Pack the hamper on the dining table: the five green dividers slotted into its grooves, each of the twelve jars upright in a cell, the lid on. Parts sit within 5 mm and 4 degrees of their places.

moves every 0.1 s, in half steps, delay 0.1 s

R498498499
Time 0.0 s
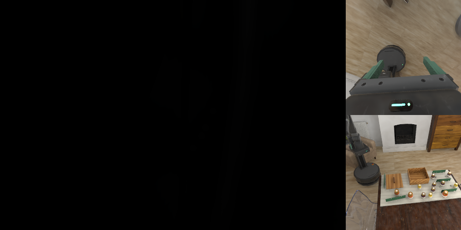C530 R556598304500600500598500482110e491503249

B501501500
B503504498
B506507496
B510511495
B513514493
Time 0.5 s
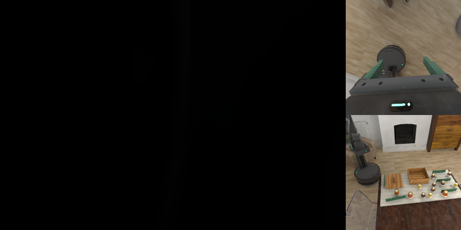C530 R555597306500600500598500481110e490503250

B516518491
B518521490
R497500500 B521525488
B525528487
B528530485
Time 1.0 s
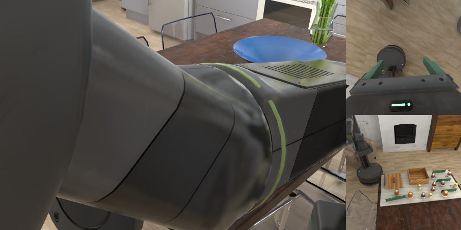C530 R549597314500600500597500477110e483503261

B530533484
B532536482
B534539481
B537541480
B539543479
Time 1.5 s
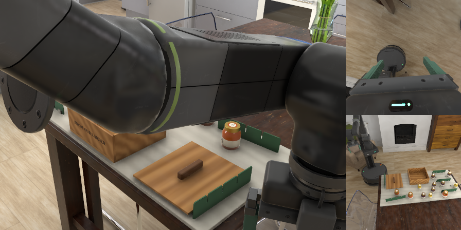C530 R540598330500600500596500471110e471503281

B541545477
B543548476
B544549476
B545550476
B547551475
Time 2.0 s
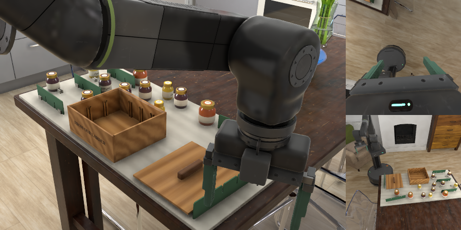C530 R530598352500600500593500462110e456503308

B548553474
B548554473
B549554473
B550554473
B550554473
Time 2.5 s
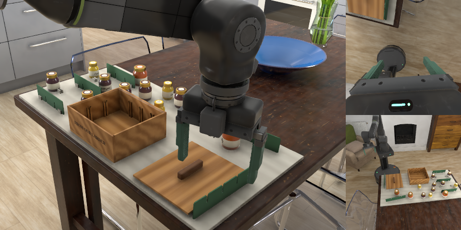C530 R520597378500600500588500453110e443503341

B549554474
B549554474
B548554474
B548553474
B547551474
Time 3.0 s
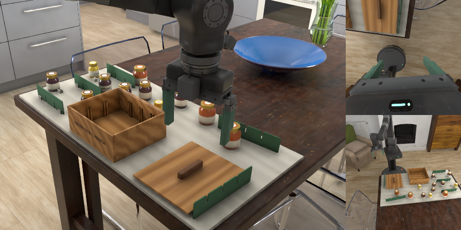C530 R513598405500600500583500444110e432503377

B546550475
B544549476
B542547477
B541545477
B539544478
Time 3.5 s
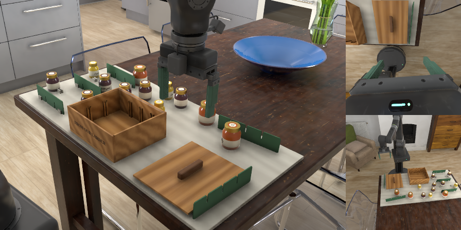C530 R510598430500600500577500437110e426503410

B537542480
B535539481
B533536482
B530533484
B527531485
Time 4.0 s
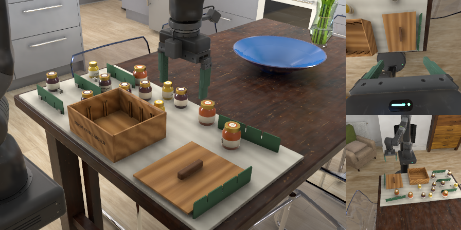C530 R508598450500600500572500431110e424503437

B524528486
B522524488
B519521490
B516518491
B513515493
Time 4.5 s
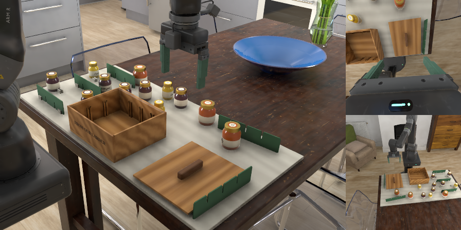C530 R508598463500600500569500428110e423503455

B510511495
B506507497
B503504498
hold
hold
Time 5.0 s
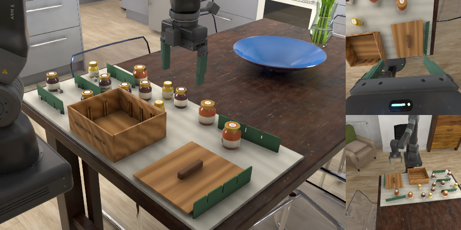C530 R508598467500600500568500427110e423503462

hold
R508508486500500500460
R517520471500500500460
R531536453500500500460
R539548442
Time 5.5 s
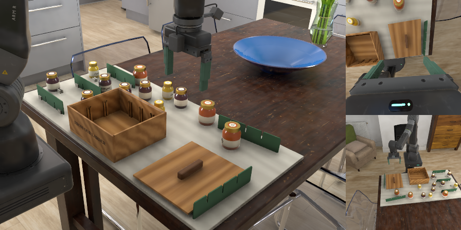C530 R511601463500600500568500427104e426504461

R543554437498500499460
R541556436500500497460
R540560438501500498465
R538566441
R535572448498500499500
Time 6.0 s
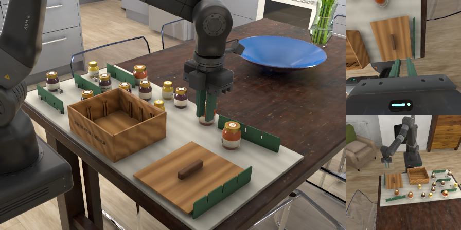C530 R523617445500600501568501427018e443510458

R531574453
R525580461
R517580471
R511570483
R503554492
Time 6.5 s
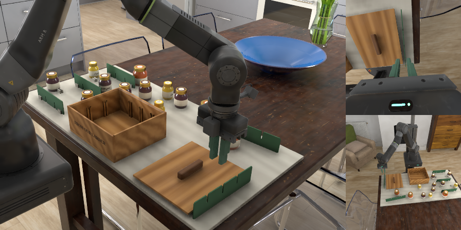C530 R531639434500600500568501427018e460520453

R498538499
R497524500
R497510500
R497502500
hold
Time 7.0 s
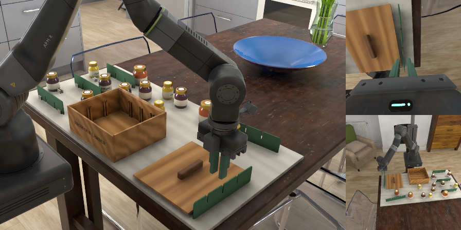C530 R531647434500600500568500427018e466525452

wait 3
R497496500
hold
hold
R497498500
hold
hold
R496516499
R494538498
R496556499
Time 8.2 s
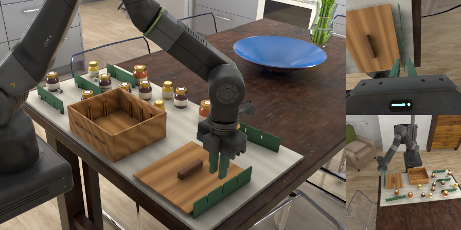C530 R531648434500600500568500427018e467525452

R497564500
R497552500
R497532500500502500482
R497514500
hold
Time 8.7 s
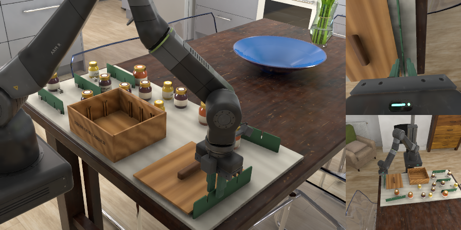C530 R531662433500600500567500426018e474532452

hold
R497498500
hold
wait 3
R497476500
R495452504500498500500
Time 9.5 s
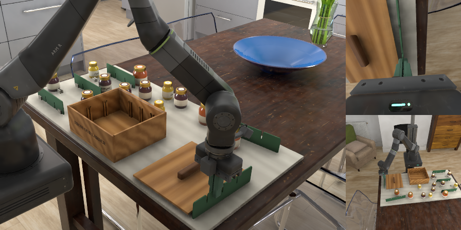C530 R530663433500600500567500426002e474533452

R484426511500492500500
R473410522500486500500
R459412537500476500500
R448426548500468500500
R439444559500460500500
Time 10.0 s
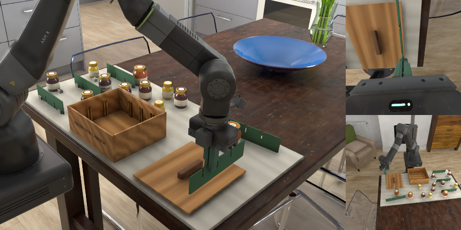C530 R525644438500600500575500434002e460520455

R431460568500456500500
R425476571500454500500
R424486573502452501500
R423494572502452501500
R421498573500452500500
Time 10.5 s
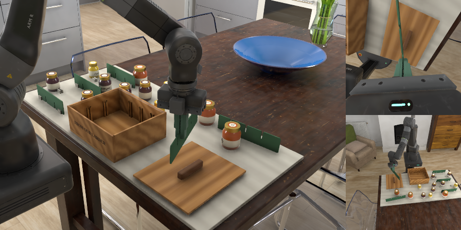C530 R507634457500600500596500471002e441509462

R423500574500452500500
R423498574502452501500
R424498573502452501500
R424500573502452501500
R423500574502452501500
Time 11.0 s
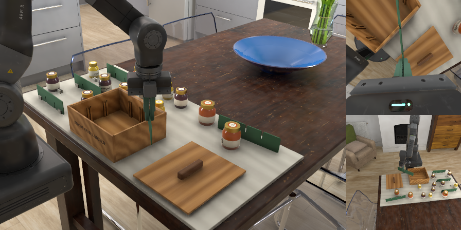C530 R486634477501600500599500517002e426505468

R423498574502452501500
R424500573502452501500
R427500570502454501500
R439500559502462501500
R454504543502472501500
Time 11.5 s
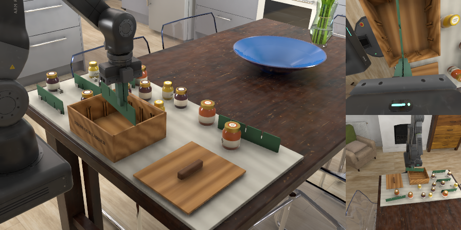C530 R465634498500600500580500559002e414502471

R476512525502484501500
R494518508
hold
hold
R500500500
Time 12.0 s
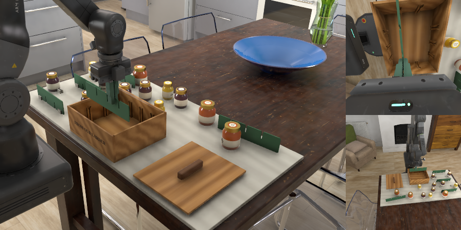C530 R459637504500600500572500570002e413503474

hold
R500502500
R501508496
R503518492
R502530494
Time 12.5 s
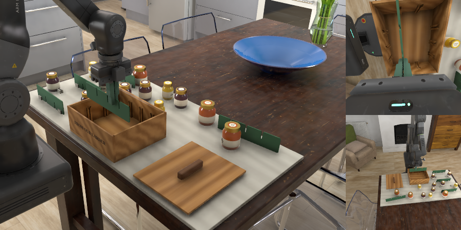C530 R459638503500600500572500570002e414503475

R501540498
R500544500
R500546500
R498546499
R498544499
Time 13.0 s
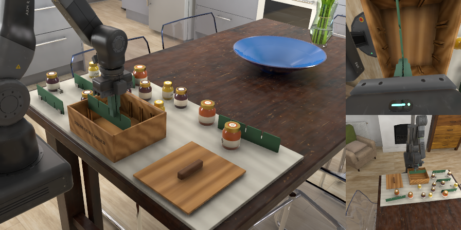C530 R459649503500600500572500570002e422507485

R500540500
R500538500
R498530499
R498520499500500500515
hold
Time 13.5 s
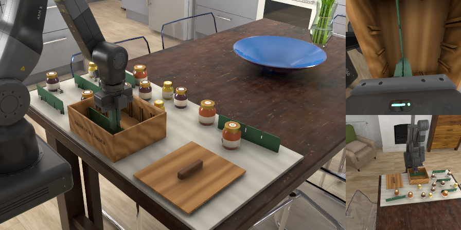C530 R459660503500600500572500570002e431513495

hold
R498500499
hold
hold
hold
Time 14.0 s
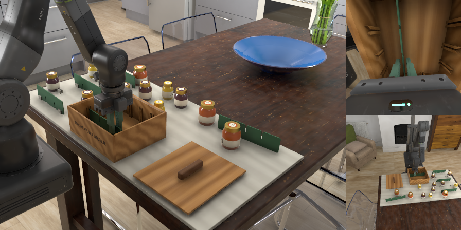C530 R459661503500600500572500570017e432514496

hold
hold
hold
R501500498
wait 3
R498478499
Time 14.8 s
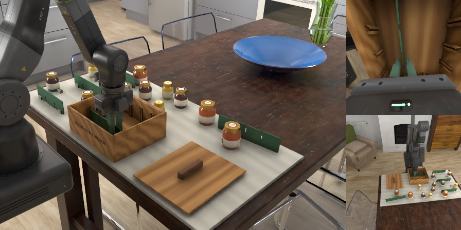C530 R459661503500600500572500570017e432514496

R498454499
R503428500
R513416500
R548440499500498500500
R586478500
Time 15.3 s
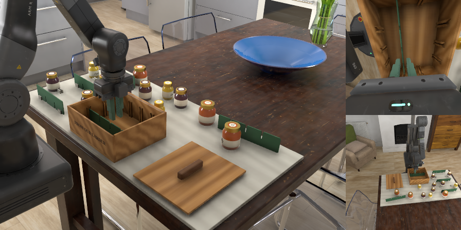C530 R461647503500600500572500570017e422506483

R604498502497498500500
R606500503498496499500
R604500502
R603500501501498498500
R603500501500496500500
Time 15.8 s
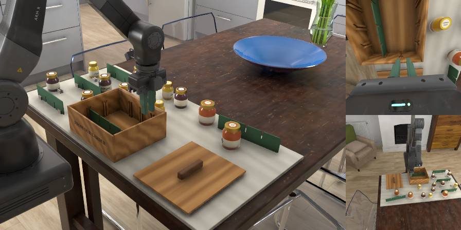C530 R487644503500600500570500572017e435511484

R603498501
R602498502500498497500
R602498502500496497500
R602500502
R603500501500498500500
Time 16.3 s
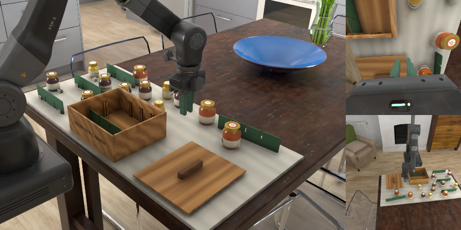C530 R516644504500600500567500574017e452521486

R603498501501498498500
R602498502501496498500
R599498503
R600498501500498497500
R600498501500496497500
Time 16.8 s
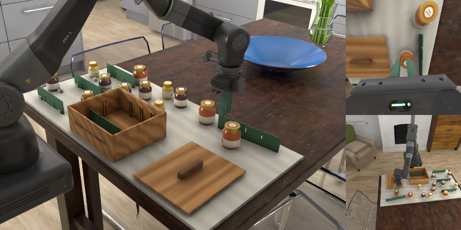C530 R545644504499600500565500576017e470535488

R597500501
R582502502500498500500
R559504502
R530510500
R507514500
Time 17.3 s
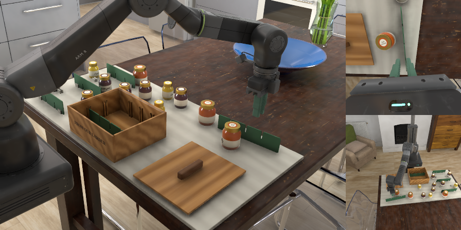C530 R570645504499600500564501577017e484554489

R497508500
hold
R497498500
hold
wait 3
R496496502
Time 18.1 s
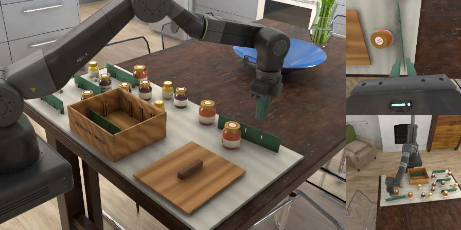C530 R571647504500600500564500577017e485555489

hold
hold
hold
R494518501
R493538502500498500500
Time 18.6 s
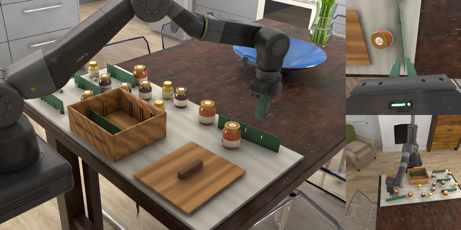C530 R571647504500600500564500577017e485555489

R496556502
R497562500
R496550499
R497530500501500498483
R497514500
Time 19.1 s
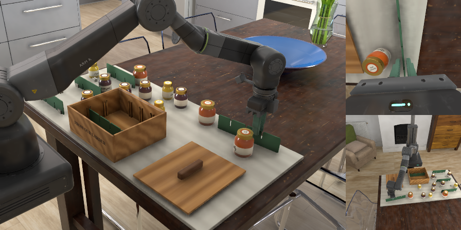C530 R570662505500600500563500578017e488561490

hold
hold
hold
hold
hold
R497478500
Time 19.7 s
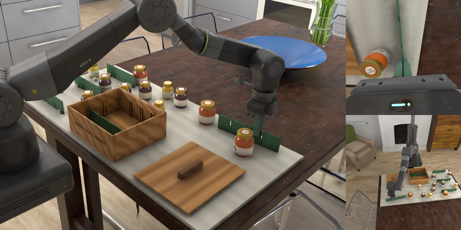C530 R570663505500600500563500578002e488562490

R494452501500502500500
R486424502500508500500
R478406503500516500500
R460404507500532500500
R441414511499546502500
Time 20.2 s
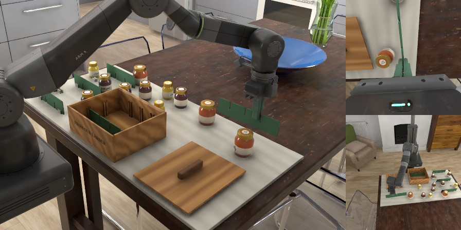C530 R567646505500600500570499571002e483553489

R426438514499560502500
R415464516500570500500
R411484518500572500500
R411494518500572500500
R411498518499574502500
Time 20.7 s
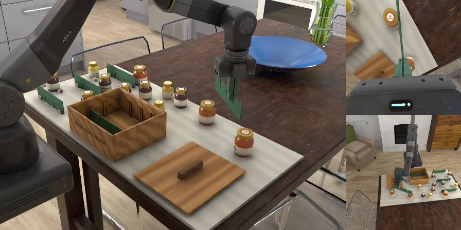C530 R545634510501600500598499517002e467533489

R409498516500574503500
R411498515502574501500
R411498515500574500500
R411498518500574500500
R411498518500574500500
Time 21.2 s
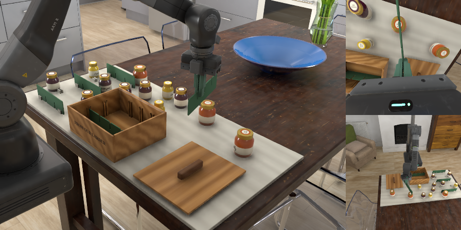C530 R521634514500600500586500449002e452521489

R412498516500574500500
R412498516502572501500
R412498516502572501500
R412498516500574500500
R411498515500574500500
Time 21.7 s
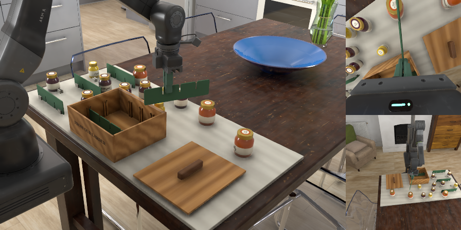C530 R497634519501600500532500405002e437513488

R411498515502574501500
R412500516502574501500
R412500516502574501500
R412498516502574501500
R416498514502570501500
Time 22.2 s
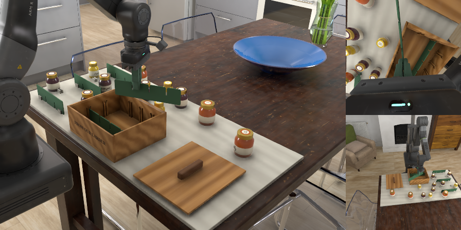C530 R472634524500600500462500407002e423508487

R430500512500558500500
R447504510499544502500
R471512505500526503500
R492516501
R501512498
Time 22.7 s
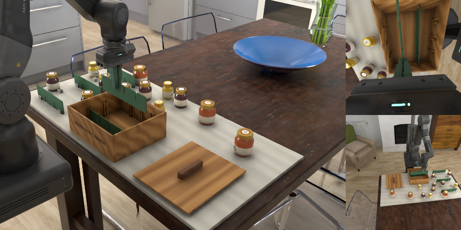C530 R458636527500600500428500430002e415506486

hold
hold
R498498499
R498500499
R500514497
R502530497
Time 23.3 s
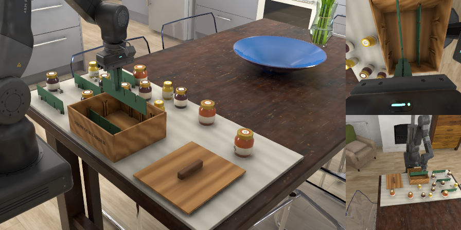C530 R458638527499600500428500430002e416506487

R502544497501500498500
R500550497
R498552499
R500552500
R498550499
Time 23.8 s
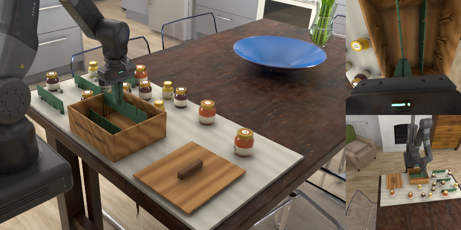C530 R459651527500600500428500430002e422511496

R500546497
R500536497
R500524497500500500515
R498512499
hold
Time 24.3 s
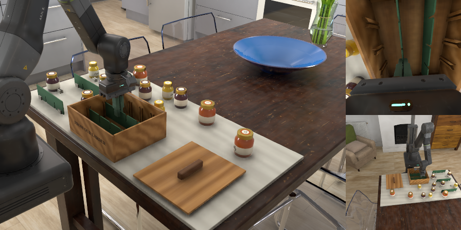C530 R459661526500600500428500430002e427517506

hold
hold
hold
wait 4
R500500497
R502500497
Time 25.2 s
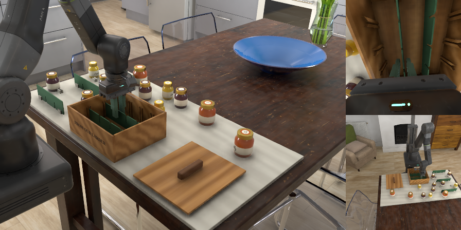C530 R459661527500600500428500430017e427518506

hold
hold
hold
R498478499
R498454499
R492430507
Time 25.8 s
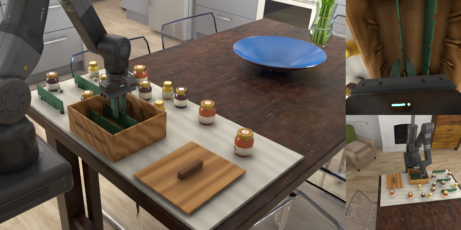C530 R459660527500600500428500430017e427517505

R484422521
R468442548
R454472573
R444490586
R443498587
